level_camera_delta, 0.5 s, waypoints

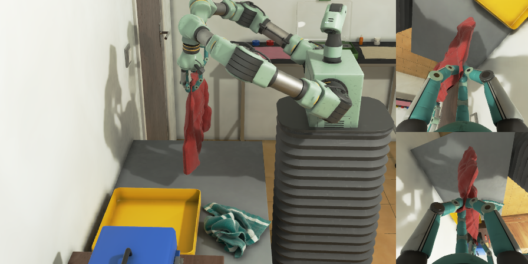R -27 691 1949, -10 99 -14, 65 -5 -76, 3, tips 0 -5 146, 5 7 146, -13 6 146. L -48 691 1740, -7 99 16, -59 8 -80, 0, tips 0 6 147, 7 -8 148, -6 -1 147. Base. Camera 1891, -1 45 89, 100 2 0

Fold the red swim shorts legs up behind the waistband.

R501500500500500500534t500528479i468477468m534481471 L500500500500500500545t500470478i464524465m536518465 B437497498
